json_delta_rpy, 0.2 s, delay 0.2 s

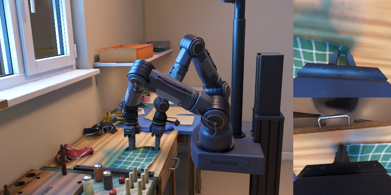R 346 38 780, 12 0 -99, 0 100 0, 3. L 474 45 774, 0 2 -100, 0 -100 -2, 24. Base. Camera 41 1355 1353, 25 -94 -23, -97 -25 -4

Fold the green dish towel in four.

{"right": {"grip": 0.05}, "left": {"position": {"x": -0.1, "y": 1.5, "z": -0.5}, "rotation": {"roll": 0.2, "pitch": 0.0, "yaw": 0.0}, "grip": 0.15}}
